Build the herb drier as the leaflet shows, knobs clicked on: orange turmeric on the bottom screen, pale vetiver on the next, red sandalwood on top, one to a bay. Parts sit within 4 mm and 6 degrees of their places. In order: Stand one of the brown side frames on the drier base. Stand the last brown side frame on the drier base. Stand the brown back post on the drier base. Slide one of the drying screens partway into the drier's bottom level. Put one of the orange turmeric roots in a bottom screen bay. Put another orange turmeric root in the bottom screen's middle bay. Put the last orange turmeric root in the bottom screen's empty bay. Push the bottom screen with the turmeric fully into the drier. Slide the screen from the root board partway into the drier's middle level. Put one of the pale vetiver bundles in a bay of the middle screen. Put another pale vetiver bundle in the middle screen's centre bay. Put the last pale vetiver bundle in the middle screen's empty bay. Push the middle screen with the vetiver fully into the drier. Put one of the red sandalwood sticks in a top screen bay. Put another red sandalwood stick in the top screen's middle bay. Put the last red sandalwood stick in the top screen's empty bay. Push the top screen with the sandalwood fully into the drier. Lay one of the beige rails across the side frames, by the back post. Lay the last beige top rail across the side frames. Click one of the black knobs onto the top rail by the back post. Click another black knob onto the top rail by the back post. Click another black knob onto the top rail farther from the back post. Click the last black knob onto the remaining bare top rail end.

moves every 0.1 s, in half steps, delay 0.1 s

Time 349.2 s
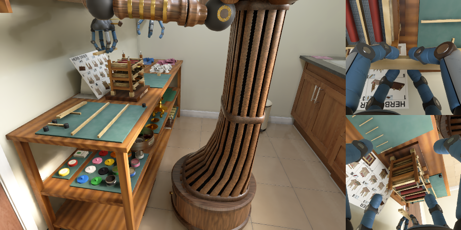C526 R461529657486597479518481403140t500420679i579500679m500579679r421500679e562500704 L405544565500600499555499417032t500526678i525502678m498474677r474498677e438488468

L522502596e506498596
L522506587
L517506568
L512510544
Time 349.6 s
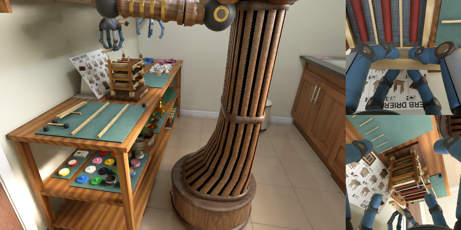C526 R461529658486597479518481403140t500420679i579500679m500579679r421500679e562500704 L409545587500600499555499417032t500526677i525502678m498474677r474498677e439487488

L508508523
L504504507
hold
hold
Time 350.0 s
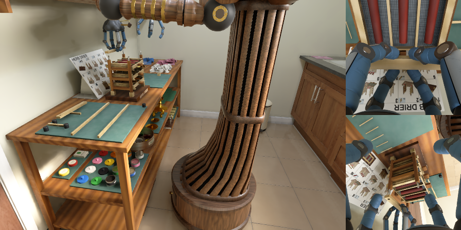C526 R461529657486597479518481403140t500420679i579500679m500579679r421500679e562500704 L411547594500600499555499417032t500526677i525502678m498474677r474498677e440489495

hold
L503502495498500499500
L502506493495498497500
L501508496
